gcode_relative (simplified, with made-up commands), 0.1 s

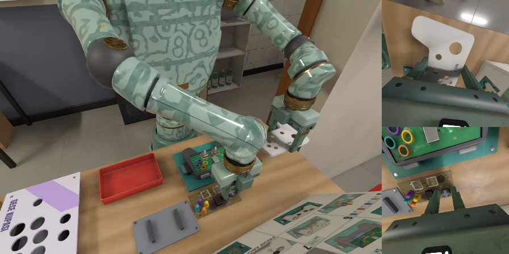R 525 -2 844, 0 0 -100, 1 100 0, 28. L 466 201 915, 0 0 -100, 100 0 0, 79. Base. Camera 730 -198 1302, -71 28 -65, 39 92 -2

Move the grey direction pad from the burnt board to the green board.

T1 G91 G1 X0.4 Y-0.1 Z0.0 A0.0 B0.0 C0.0 S0.0
T2 G91 G1 X0.0 Y0.0 Z0.0 A0.0 B0.0 C0.0 S68.8
